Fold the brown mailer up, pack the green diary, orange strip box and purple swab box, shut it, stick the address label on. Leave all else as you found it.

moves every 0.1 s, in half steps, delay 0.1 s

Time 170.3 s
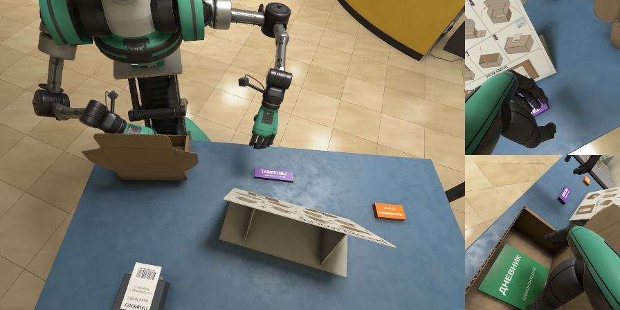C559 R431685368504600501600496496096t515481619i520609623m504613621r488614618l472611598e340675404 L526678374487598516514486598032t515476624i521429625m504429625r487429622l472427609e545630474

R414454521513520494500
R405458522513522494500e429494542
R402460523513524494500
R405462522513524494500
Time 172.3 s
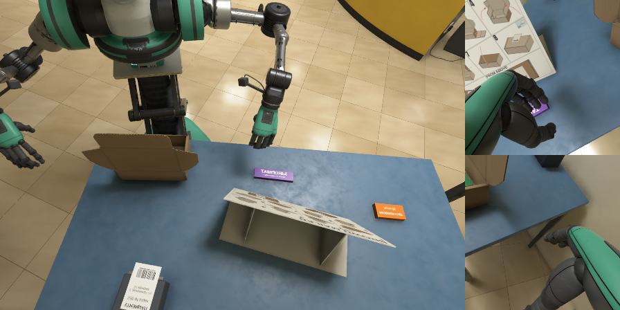C559 R345677359508598515546510412096t515481619i520609623m504613621r488614618l472611598e305666443 L526678374487598516514486598032t515476624i521429625m504429625r487429622l472427609e545630474

R500500500
hold
hold
B500502499
B499509497
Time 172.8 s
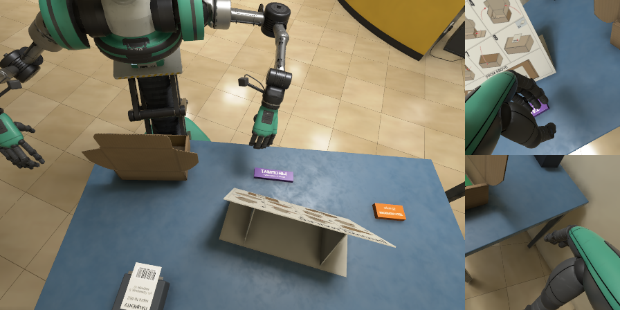C559 R345677359508599515546510412096t515481619i520609623m504613621r488614618l472611598e305667443 L526678374487598516514486598032t515476624i521429625m504429625r487429622l472427609e545630474

B498519495
B497529492
B497537489
B496544487
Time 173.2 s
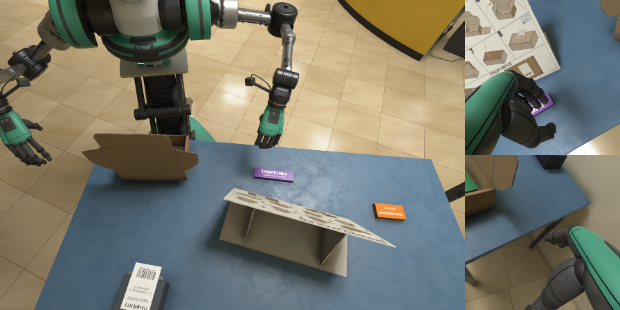C559 R353677364508599515544510411096t515481619i520609623m504613621r488614618l472611598e315667448 L534678374488598516516486598032t515476624i521429625m504429625r487429622l472427609e556630474

B496549486
B495552485
B495553484
B495553484
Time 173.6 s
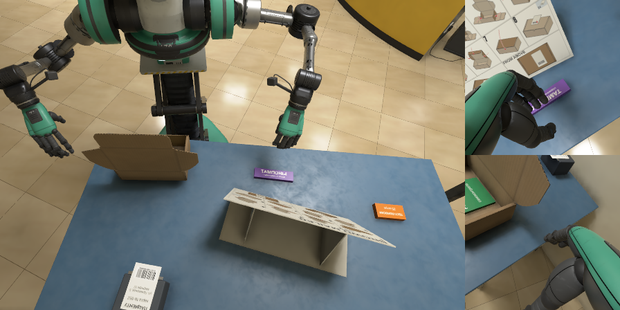C559 R370677372509599515540510409096t515481619i520609623m504613621r488614618l472611598e335667458 L551678375488598516520486597032t515476624i521429625m504429625r487429622l472427609e577630473

B496550485
B496545487
B497539489
B497531491
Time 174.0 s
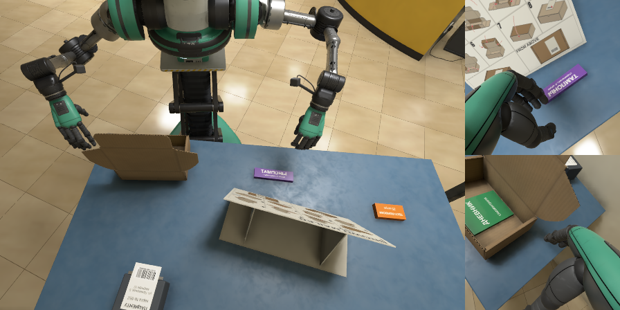C559 R385677379509599514537510408096t515481619i520609623m504613621r488614618l472611598e354667466 L567678374489598517524486596032t515476624i521429625m504429625r487429622l472427609e596630471

B498521493
B499511496
B501507498
B504513496
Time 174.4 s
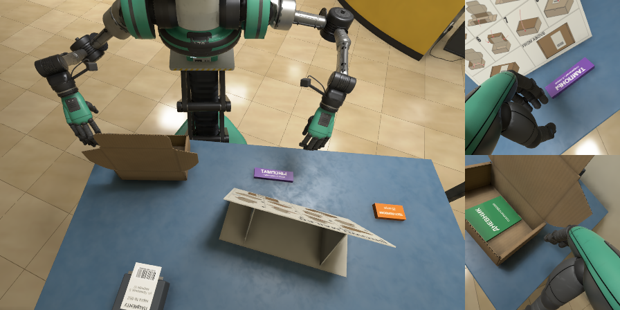C559 R389677381510599514535510407096t515481619i520609623m504613621r488614618l472611598e360667469 L571678374489598517525486596032t515476624i521429625m504429625r487429622l472427609e602630470

B508526492
B512538488
B515548485
B517555482
